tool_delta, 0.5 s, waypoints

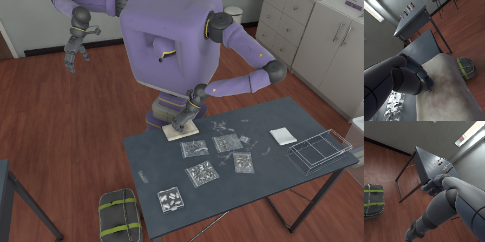R -444 589 963, 0 100 0, -45 0 -89, 83, tips 17 -11 104, 26 92 107, 7 92 107. L 7 806 778, 0 100 0, 81 0 59, 0, tips 17 -36 107, 26 -41 107, 7 -41 107. Camera 1585, 1 70 72, 100 -2 0

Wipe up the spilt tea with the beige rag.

R500500501 L520402501501500500500t501484494i500509495m500505498
